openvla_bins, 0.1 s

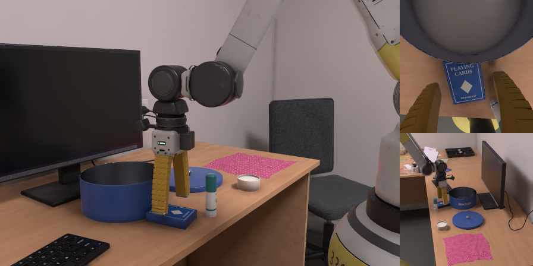R -60 153 775, 0 98 19, 37 -17 91, 88. Camera 332, 0 -98 -18

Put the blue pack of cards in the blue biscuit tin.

128 135 129 128 128 128 201
